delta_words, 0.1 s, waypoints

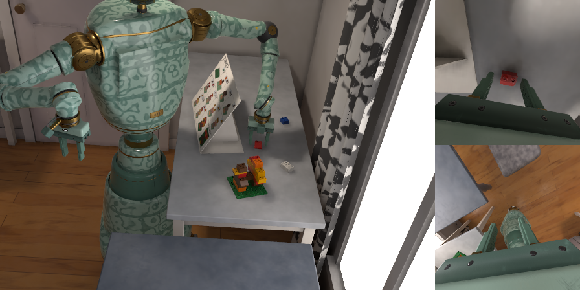R -385 955 1187, 0 100 0, -96 0 28, 45. L 269 1241 1697, 0 100 1, 100 0 -8, 57. Base. Camera 1265, 4 60 80, 100 -7 0

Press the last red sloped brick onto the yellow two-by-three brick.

R right 0 cw 1 L right 1 down 6 near 1 tipaway 0 close 57 B500500500
